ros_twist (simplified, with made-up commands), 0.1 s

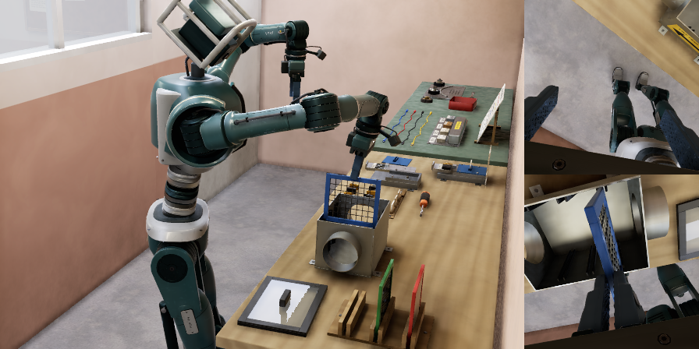R 471 -74 278, -17 8 -98, -38 -92 0, 7. L 323 258 426, 1 0 -100, 0 -100 0, 110. Base. Camera 125 -1867 870, 5 95 -31, 100 -4 3

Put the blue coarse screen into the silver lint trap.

right_twist: {linear: {x: 0.000, y: 0.000, z: -0.048}, angular: {x: 0.00, y: 0.00, z: 0.00}}
right_gripper: {position: 0.000}
left_twist: {linear: {x: 0.000, y: 0.000, z: 0.000}, angular: {x: 0.00, y: 0.00, z: 0.00}}
left_gripper: {position: 0.110}
cmd_vel: {linear: {x: 0.000, y: 0.000}, angular: {z: 0.00}}
